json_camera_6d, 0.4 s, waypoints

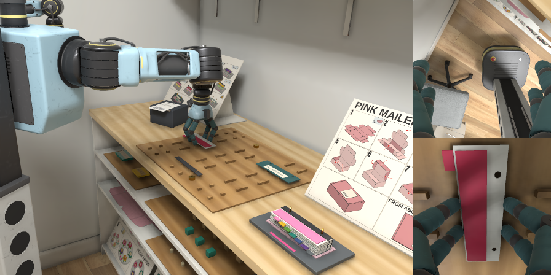R -24 5 1412, -4 93 35, 85 -16 50, 45, tips 19 -31 131, 19 30 131, -19 30 131, -19 -30 131. L -527 -237 1386, -4 93 36, 92 17 -35, 112, tips 19 66 131, 19 -66 131, -19 -66 131, -19 66 131. Base. Camera 538, 4 -93 -36
{"right": {"position": [-0.024, 0.005, 1.412], "rotation": [-0.526, -0.320, 0.788, 0.850, -0.157, 0.503], "gripper": 0.045, "thumb": [0.019, -0.031, 0.131], "index": [0.019, 0.030, 0.131], "middle": [-0.019, 0.030, 0.131], "ring": [-0.019, -0.030, 0.131]}, "left": {"position": [-0.527, -0.237, 1.386], "rotation": [0.393, -0.318, 0.863, 0.919, 0.174, -0.354], "gripper": 0.112, "thumb": [0.019, 0.066, 0.131], "index": [0.019, -0.066, 0.131], "middle": [-0.019, -0.066, 0.131], "ring": [-0.019, 0.066, 0.131]}, "base": [0.000, 0.000, 0.000]}

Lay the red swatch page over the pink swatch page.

{"right": {"position": [-0.020, -0.030, 1.393], "rotation": [-0.519, -0.327, 0.790, 0.854, -0.156, 0.497], "gripper": 0.030, "thumb": [0.019, -0.028, 0.130], "index": [0.019, 0.026, 0.131], "middle": [-0.019, 0.026, 0.130], "ring": [-0.019, -0.026, 0.130]}, "left": {"position": [-0.527, -0.237, 1.386], "rotation": [0.393, -0.319, 0.863, 0.919, 0.174, -0.354], "gripper": 0.112, "thumb": [0.019, 0.066, 0.131], "index": [0.019, -0.066, 0.131], "middle": [-0.019, -0.066, 0.131], "ring": [-0.019, 0.066, 0.131]}, "base": [0.001, 0.000, 0.000]}
